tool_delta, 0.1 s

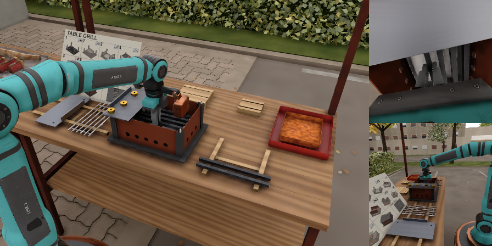R -110 717 1004, 0 100 0, 40 0 92, 11. Base. Camera 796, 0 59 81, 100 0 0

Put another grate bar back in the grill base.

R500501502500500500510 B500500500
